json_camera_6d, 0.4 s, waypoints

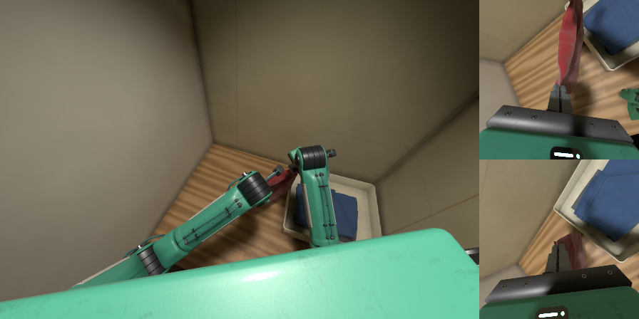R 233 31 741, 10 17 98, 46 87 -20, 2. L 61 111 679, 10 16 98, 46 87 -19, 2. Base. Head -9 52. Camera 905, 0 -62 -79
{"right": {"position": [0.233, 0.031, 0.741], "rotation": [0.883, -0.470, -0.011, 0.459, 0.867, -0.195], "gripper": 0.002}, "left": {"position": [0.061, 0.111, 0.679], "rotation": [0.884, -0.466, -0.015, 0.455, 0.869, -0.194], "gripper": 0.002}, "base": [0.000, 0.000, 0.000], "head": [-0.151, 0.902]}

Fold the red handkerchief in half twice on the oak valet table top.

{"right": {"position": [0.188, 0.037, 0.748], "rotation": [0.853, -0.522, 0.024, 0.515, 0.832, -0.203], "gripper": 0.005}, "left": {"position": [0.023, 0.126, 0.680], "rotation": [0.852, -0.523, 0.017, 0.514, 0.831, -0.213], "gripper": 0.004}, "base": [0.000, 0.000, 0.001], "head": [-0.149, 0.905]}
